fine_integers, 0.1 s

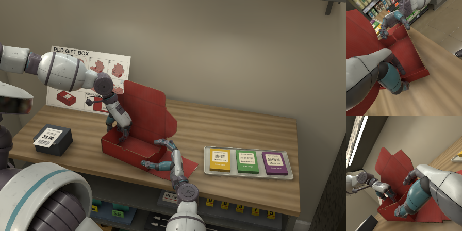R 684 -94 69, 4 100 -6, 97 -2 25, 90, tips 22 0 153, 30 104 155, 12 117 154. L 725 117 40, -3 25 -97, -10 96 25, 13, tips 21 -34 152, 23 -82 153, 9 -54 89. Base. Camera -255 -677 1057, 72 38 -59, 48 -88 2
68358,-9450,6917,-11457,-14341,-13860,8979,2192,1,15335,2983,10355,15493,1241,11684,15425,72459,11737,4048,1560,-30959,-3924,1295,2121,-3449,15239,2340,-8158,15319,856,-5410,8898,0,0,0

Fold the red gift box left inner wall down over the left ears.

68539,-9519,6038,-11657,-13980,-13525,8627,2092,107,15340,2977,10313,15493,555,11183,15470,72580,11882,3687,1555,-30939,-3956,0,2474,-6842,14081,2793,-5268,14318,881,-5360,8629,1,6,2
